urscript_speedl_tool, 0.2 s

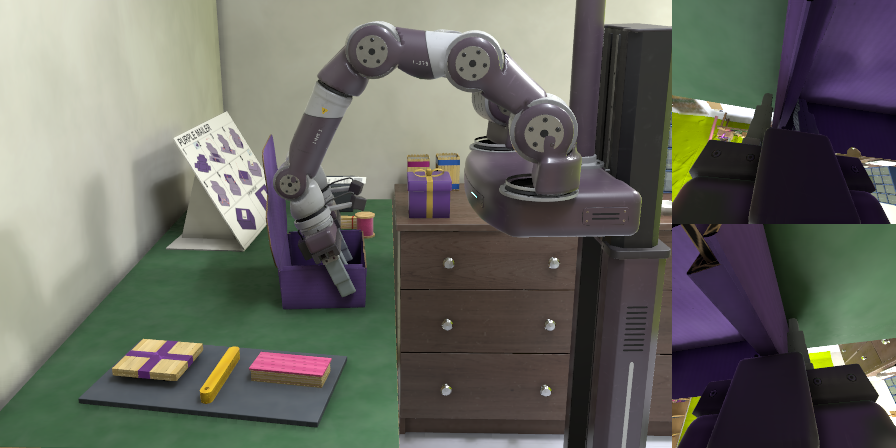R 6 535 1540, 39 92 0, 1 0 100, 14. L 8 516 1317, 41 91 -1, 4 0 100, 31. Base. Camera 561, -1 29 96, 100 2 0

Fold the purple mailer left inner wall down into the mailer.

speedl(in_tool([0.000, 0.000, 0.000, 0.00, 0.00, 0.00]), a=5) # right
rq_move(228) # right
speedl(in_tool([0.008, -0.030, 0.017, -0.01, -0.12, 0.00]), a=5) # left
rq_move(226) # left
set_base([0.000, 0.000, 0.00])
